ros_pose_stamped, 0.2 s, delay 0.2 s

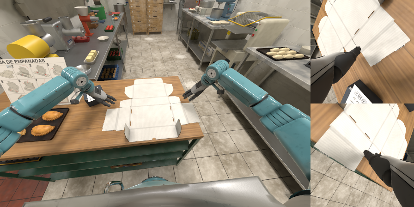R 554 -333 99, 19 -57 -80, 32 80 -50, 29, tips 55 104 74, 27 143 96, 5 153 102. L 550 304 99, 18 57 -80, -33 80 50, 28, tips 55 -104 74, 26 -141 101, 5 -153 102. Base. Camera 121 -7 558, 65 -6 -76, -9 -100 0
right_pose: {position: {x: 0.5538, y: -0.3329, z: 0.0987}, orientation: {x: 0.130, y: 0.940, z: -0.284, w: 0.140}}
right_gripper: {position: 0.0294}
right_thumb: {thumb_x: 0.0552, thumb_y: 0.1039, thumb_z: 0.0743}
right_index: {index_x: 0.0267, index_y: 0.1432, index_z: 0.0963}
right_middle: {middle_x: 0.0048, middle_y: 0.1532, middle_z: 0.1023}
left_pose: {position: {x: 0.5504, y: 0.3037, z: 0.0986}, orientation: {x: -0.134, y: 0.939, z: 0.284, w: 0.139}}
left_gripper: {position: 0.0282}
left_thumb: {thumb_x: 0.0553, thumb_y: -0.1036, thumb_z: 0.0742}
left_index: {index_x: 0.0264, index_y: -0.1406, index_z: 0.1007}
left_middle: {middle_x: 0.0045, middle_y: -0.1531, middle_z: 0.1023}
base: {forward: 0.0000, left: 0.0000, turn_left: 0.000}

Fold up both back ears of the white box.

right_pose: {position: {x: 0.5748, y: -0.3443, z: 0.0755}, orientation: {x: 0.128, y: 0.939, z: -0.285, w: 0.144}}
right_gripper: {position: 0.0289}
right_thumb: {thumb_x: 0.0553, thumb_y: 0.1038, thumb_z: 0.0743}
right_index: {index_x: 0.0267, index_y: 0.1436, index_z: 0.0959}
left_pose: {position: {x: 0.5709, y: 0.3153, z: 0.0756}, orientation: {x: -0.133, y: 0.939, z: 0.284, w: 0.143}}
left_gripper: {position: 0.0289}
left_index: {index_x: 0.0267, index_y: -0.1432, index_z: 0.0972}
left_middle: {middle_x: 0.0045, middle_y: -0.1532, middle_z: 0.1025}
base: {forward: 0.0001, left: 0.0003, turn_left: 0.000}
